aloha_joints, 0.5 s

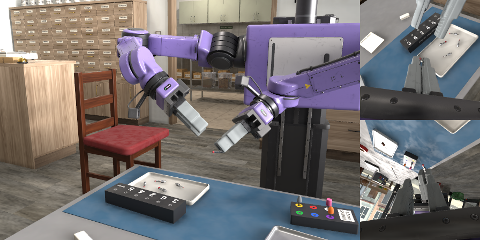R joints 132 81 41 115 121 65 52, 448 -226 163, 9 76 -65, -81 -32 -48, 26. L joints 98 8 69 113 10 60 51, 438 -173 122, 58 -60 -55, -81 -46 -36, 6. Torso joints 674. Camera 1156 -46 347, -93 -30 -22, -30 95 0
[1.717, 0.147, 1.201, 1.975, 0.168, 1.055, 0.890, 0.06, 2.296, 1.419, 0.716, 2.012, 2.113, 1.134, 0.906, 0.28, 0.674]

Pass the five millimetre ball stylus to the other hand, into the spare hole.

[1.816, 0.255, 1.168, 2.096, 0.173, 0.955, 0.784, 0.00, 2.237, 1.354, 0.710, 2.040, 2.180, 0.996, 0.947, 0.28, 0.674]
